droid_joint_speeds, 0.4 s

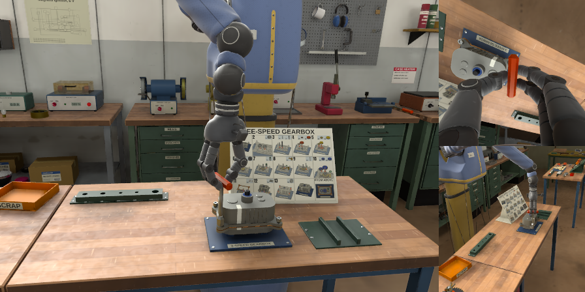R joints 111 21 -142 91 -48 16 -137, 857 -209 198, 3 -4 -100, 41 -91 5, 12, tips 0 -17 176, 15 17 178, -15 17 178. Torso joints 913. Base. Camera 1659 -273 552, -95 6 -31, 6 100 2

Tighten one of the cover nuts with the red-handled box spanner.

[-0.11, 0.08, 0.21, -0.07, -0.23, -0.04, 0.70, 1.00, 0.000, 0.000, 0.000, 0.000, 0.000, 0.000, 0.000, 0.000, 0.000, 0.001, 0.000, 0.000, 0.000]
